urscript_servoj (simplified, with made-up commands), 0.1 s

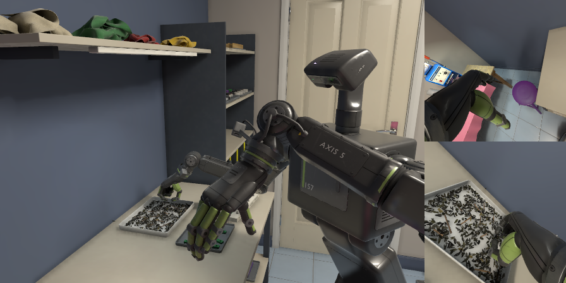R joints -19 42 54 88 45 -70 -4, 281 -690 58, 1 0 -100, 80 -60 0, 5, tips 17 32 106, 18 62 108, 6 43 74, -10 41 65, -21 39 60. L joints 102 40 -73 110 72 -96 66, 488 133 362, 0 0 -100, -100 0 0, 96, tips 15 12 123, 21 -106 124, 4 -106 125, -13 -107 122, -28 -104 102. Torso joints 458. Base. Camera 748 575 662, -46 -85 -24, -88 48 -1
right: servoj([-0.3282, 0.7346, 0.9413, 1.5397, 0.7770, -1.2271, -0.0700])
right: rq_move(241)
right: set_thumb([0.017, 0.032, 0.106])
right: set_index([0.018, 0.062, 0.108])
right: set_middle([0.006, 0.043, 0.074])
right: set_ring([-0.010, 0.041, 0.065])
right: set_little([-0.021, 0.039, 0.060])
left: servoj([1.7749, 0.6965, -1.2745, 1.9112, 1.2560, -1.6823, 1.1474])
left: rq_move(0)
left: set_thumb([0.015, 0.012, 0.123])
left: set_index([0.021, -0.106, 0.124])
left: set_middle([0.004, -0.106, 0.125])
left: set_ring([-0.013, -0.107, 0.122])
left: set_little([-0.028, -0.104, 0.102])
set_torso([0.458])
set_base([0.000, 0.000, 0.0000])

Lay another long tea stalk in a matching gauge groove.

right: servoj([-0.3577, 0.7908, 0.9905, 1.3884, 0.9640, -1.1994, -0.3488])
right: set_index([0.017, 0.062, 0.108])
right: set_ring([-0.010, 0.041, 0.066])
right: set_little([-0.021, 0.039, 0.059])
set_base([0.000, 0.000, 0.0003])
